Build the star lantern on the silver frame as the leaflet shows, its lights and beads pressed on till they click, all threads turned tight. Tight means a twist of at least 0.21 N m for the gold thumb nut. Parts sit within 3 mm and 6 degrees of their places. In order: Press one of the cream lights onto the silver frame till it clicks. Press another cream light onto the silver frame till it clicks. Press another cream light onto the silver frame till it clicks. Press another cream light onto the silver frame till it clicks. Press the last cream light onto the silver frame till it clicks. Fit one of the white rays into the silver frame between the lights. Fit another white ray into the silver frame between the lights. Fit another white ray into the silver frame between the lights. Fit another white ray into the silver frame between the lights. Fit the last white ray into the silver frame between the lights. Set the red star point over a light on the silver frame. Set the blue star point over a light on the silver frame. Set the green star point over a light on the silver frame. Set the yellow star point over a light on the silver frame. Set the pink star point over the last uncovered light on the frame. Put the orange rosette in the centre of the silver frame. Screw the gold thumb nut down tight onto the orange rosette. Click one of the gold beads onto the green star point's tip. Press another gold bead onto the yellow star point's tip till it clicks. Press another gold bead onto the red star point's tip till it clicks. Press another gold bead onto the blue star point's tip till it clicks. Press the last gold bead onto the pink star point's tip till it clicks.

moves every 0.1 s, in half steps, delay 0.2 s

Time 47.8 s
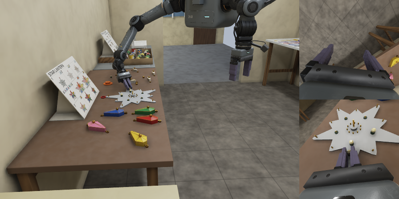C523 R460630611542560432415500448013e474526690 L599576489500600500419500441094e662469498

hold
hold
hold
hold
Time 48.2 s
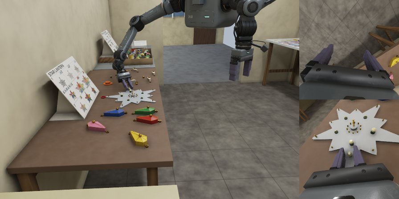C523 R460630611542560432415500448028e474526690 L599576489500600500419500441094e662469498

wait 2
R500498500504500502500
R500496500510500505500
R500498502519500512500
R498502502533500519500
R498504504542500525500
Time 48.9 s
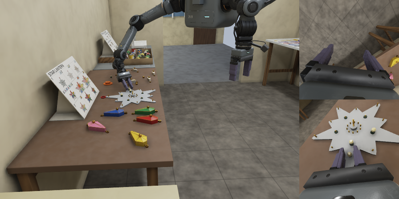C523 R460629611541563434415500448028e473525691 L599576490500600500419500441094e662469498

R498506506550500530500
R497508508552500530500
R496506504552500530500
R498506504550500530500
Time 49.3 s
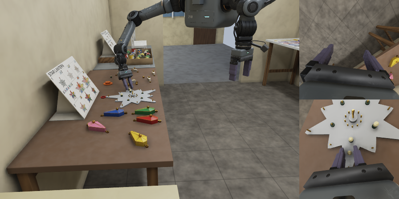C523 R459630612524589461414500448028e469515686 L599576490500600500419500441094e662469498

R498504504544498528500
R498506504533500519500
R498506500519500512472
R500504500510500505500
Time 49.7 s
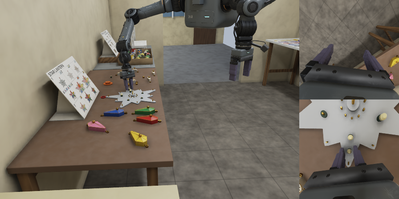C523 R459631613504600494415500448028e467513671 L599576489500600500419500441094e662469498

R502502500
hold
hold
hold
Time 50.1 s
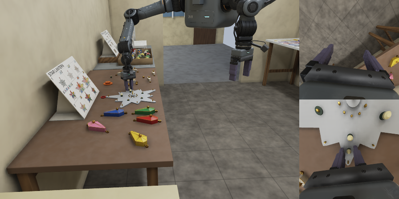C523 R458632613500600500415500448028e467513668 L599576489500600500419500441094e662469498

hold
hold
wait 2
R500486500
R500470500
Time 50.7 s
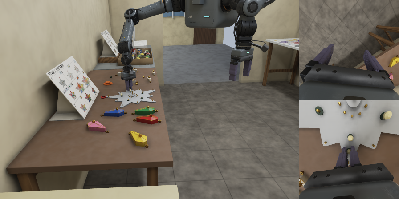C523 R459632613500600500415500448013e467514668 L599576489500600500419500441094e662469498

R502458496
R513454491
R538468473
R562488455
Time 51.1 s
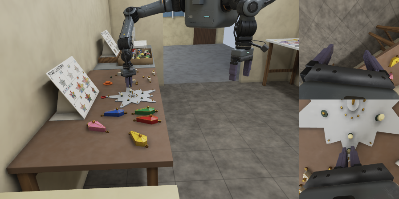C523 R459625613500600500415500448013e466510670 L599576490500600500419500441094e662469498

R581498440
R587502439e507514438
R570512452e509514445
R545522468
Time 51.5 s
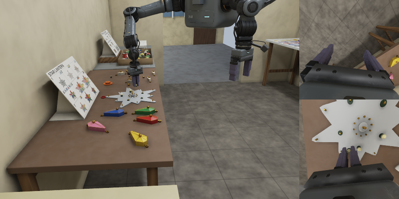C523 R474622602500600500415500448013e466510664 L599576489500600500419500441094e662469498

R521524486
R506520496
R500512500
hold
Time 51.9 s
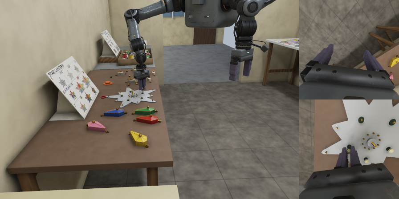C523 R482627596500600500415500448013e468515654 L599576489500600500419500441094e662469498

hold
R500500500
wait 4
R498502500
R498510500
R500516500
R500516500
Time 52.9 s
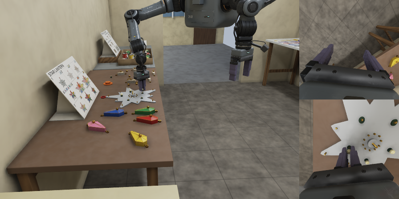C523 R482628596500600500415500448013e468515654 L599576489500600500419500441094e662469498

R498514502
R500514502
R500514500
R500514500
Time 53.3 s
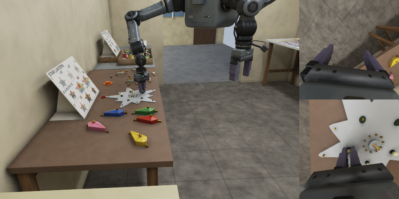C523 R482631596500600500415500448013e469517654 L599576489500600500419500441094e662469498

R500514500
hold
R500512500
hold
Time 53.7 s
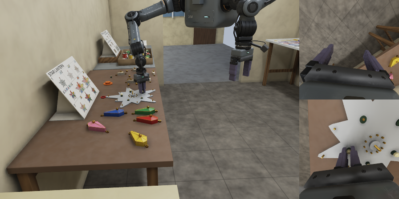C523 R482632596501600500415501448013e469517653 L599576490500600500419500441094e662469498

hold
R500508500
R500506500
R500500500
R500496500
R500494500
R500492500
hold
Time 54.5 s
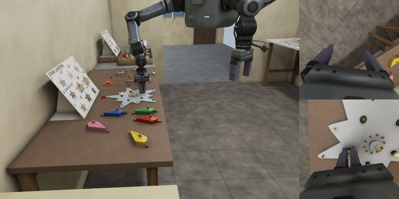C523 R482632596500600500415500448013e469517654 L599576489500600500419500441094e662469498

hold
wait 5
R500504498
R500508498500500502515
hold
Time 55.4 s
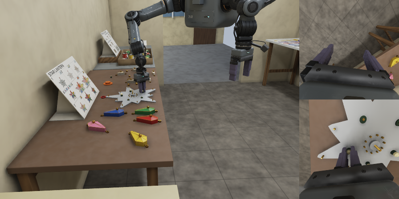C523 R482631596500600500415501448013e469517654 L599576490500600500419500441094e662469498

hold
hold
hold
hold
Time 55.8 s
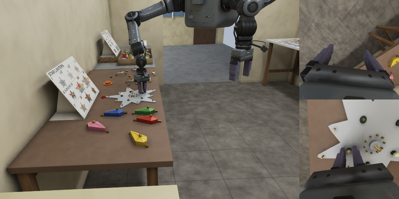C523 R482632596500600500415500448028e469518653 L599576489500600500419500441094e662469498

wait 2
R500488500
R498472502
R496454506500506500500
R491446515500514500500
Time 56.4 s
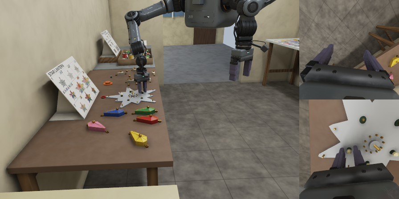C523 R482630596500600500415500448028e469517653 L599576489500600500419500441094e662469498

R475460536502536500500
R459480561502560500500
R447492580502578500500
R441498588504588498500
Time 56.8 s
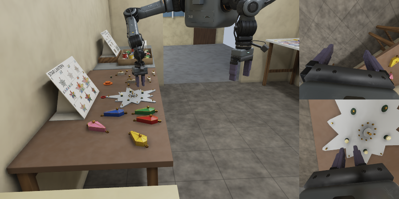C523 R477621604499600501404500473028e466511665 L599576489500600500419500441094e662469498

R437502589504590498500
R436502591504592498500
R438500591504592498500e512490575
R438500591504592498500e513488565
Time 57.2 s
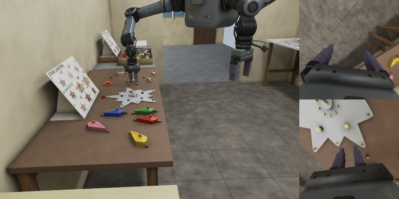C523 R465620621501600503406500533028e467511679 L599576489500600500419500441094e662469498

R438500591502592498500
R438500591502592498500
R438500591502592496500
R439500589500592496500
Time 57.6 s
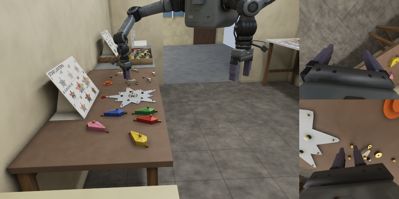C523 R451620642505600503451500587028e470510694 L599576489500600500419500441094e662469498

R436500591500590498500
R438500591500590498500
R439500589498592496500
R438500591498592496500
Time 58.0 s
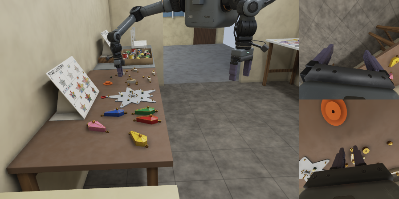C523 R435620665509600497529500596028e475509707 L599576490500600500419500441094e662469498

R436500591498592498500
R439502589498590498500
R441510587498586498500
R446516578498580500500
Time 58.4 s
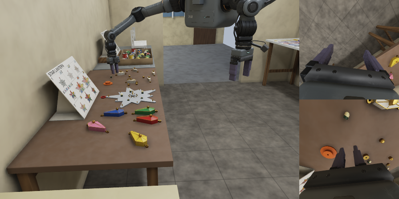C523 R423620683507599490580500560028e477510710 L599576490500600500419500441094e662469498

R461520559498560502500
R475520536500536502500
R489514517500518500500
R496504504
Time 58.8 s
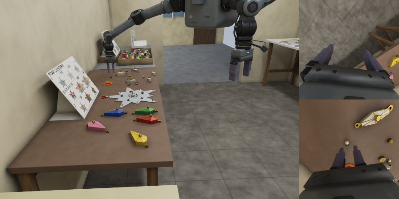C523 R413624699501599486600500509028e476517705 L599576490500600500419500441094e662469498

hold
hold
hold
hold
hold
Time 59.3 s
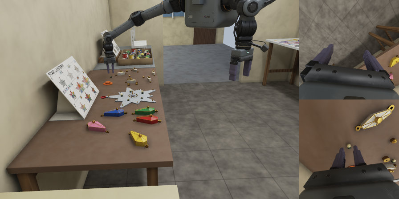C523 R412625699501599486600500507028e476518704 L599576489500600500419500441094e662469498

R500508500
R500518500500502500500e497506488
R500530498e496516478
R498538500
R500534500
